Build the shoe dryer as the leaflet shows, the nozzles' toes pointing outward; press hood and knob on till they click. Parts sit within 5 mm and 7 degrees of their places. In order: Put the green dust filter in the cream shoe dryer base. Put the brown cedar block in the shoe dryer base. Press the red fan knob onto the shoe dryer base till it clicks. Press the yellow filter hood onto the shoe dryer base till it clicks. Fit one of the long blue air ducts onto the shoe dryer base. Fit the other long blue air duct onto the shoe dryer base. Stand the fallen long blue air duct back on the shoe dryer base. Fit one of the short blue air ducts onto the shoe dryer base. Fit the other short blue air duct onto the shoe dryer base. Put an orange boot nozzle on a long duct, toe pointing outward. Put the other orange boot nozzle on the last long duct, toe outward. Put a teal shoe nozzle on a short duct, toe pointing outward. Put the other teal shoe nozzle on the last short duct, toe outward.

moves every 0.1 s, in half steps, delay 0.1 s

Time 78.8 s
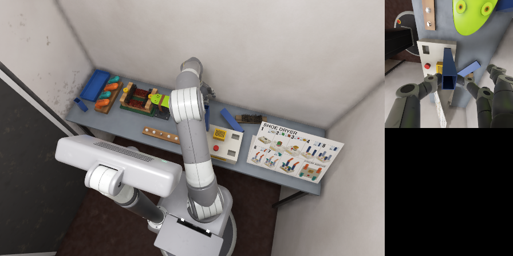C563 R514773420524595483528510595025t500475675i530594676m500523677r470594676e493653350

hold
R499502503
R501502497503500501500
R504506488507500502500
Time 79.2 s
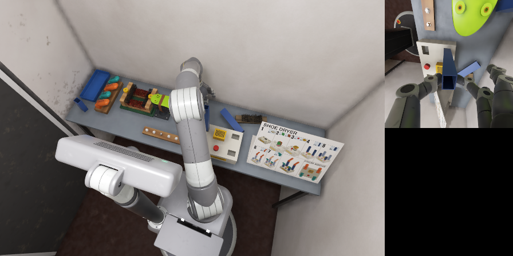C563 R513774421524595483528510595025t500475675i530594676m500523677r470594676e493653350

R510508473514498504500
R515512461521498508500
R514516460521500508500
R510520465517502507500
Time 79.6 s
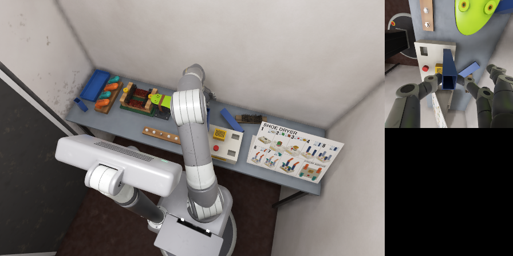C563 R515776416521597493527501596025t500475675i530594676m500523677r470594676e496647343

R504520482509500503500
R503516495
R500510500
hold
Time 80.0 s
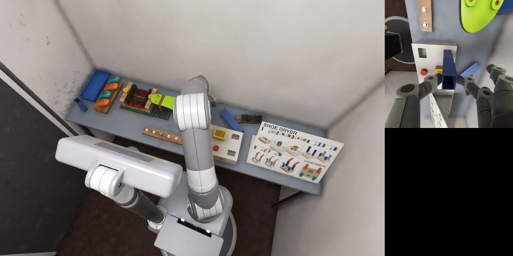C563 R516780412519598501527494596025t500475675i530594676m500523677r470594676e497645339

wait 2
Rt500515495m500477491
R500498500t500501500m500499500
Rt500498500m500501500
Rt500497500m500502500
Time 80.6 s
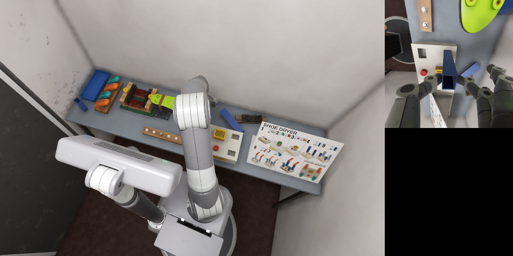C563 R516780412519598501527494596026t500474675i530594676m500524678r470594676e497645339

Rt500497500m500502500
Rt500494500i500509496m500506500r500509496
Ri500519490r500519490
Ri500520488
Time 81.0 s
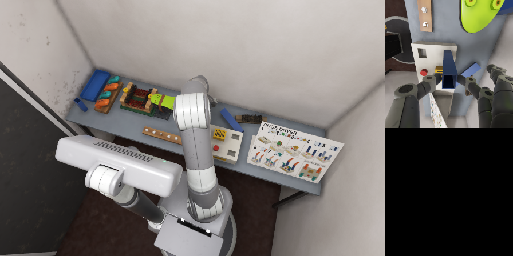C563 R516780412519598501527494596034t500470676i530596675m500528678r470596675e497645339

Ri500516489r500518488
R499490498i500512490r500512491
R499468498i500509493r500510492
R505448496500502500500r500506495
